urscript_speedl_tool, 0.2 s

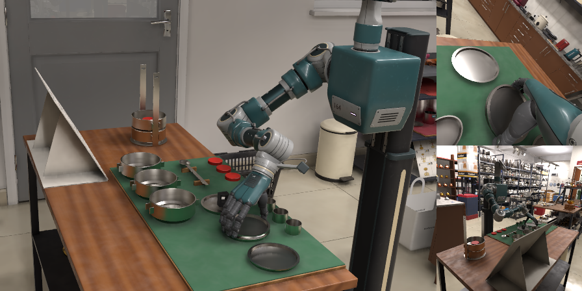R 119 711 1350, -2 100 -3, -65 -4 -76, 96, tips 15 -16 120, 21 115 118, 4 116 119, -12 114 117, -28 110 98. Base. Camera 737, 2 34 94, 100 -5 0

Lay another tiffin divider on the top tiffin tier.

speedl(in_tool([-0.001, 0.005, -0.056, 0.00, 0.00, 0.00]), a=5)
rq_move(0)
set_thumb([0.000, 0.000, 0.000])
set_index([0.000, 0.000, 0.000])
set_middle([0.000, 0.000, 0.000])
set_ring([0.000, 0.000, 0.000])
set_little([0.000, 0.000, 0.000])
set_base([0.000, 0.000, 0.00])
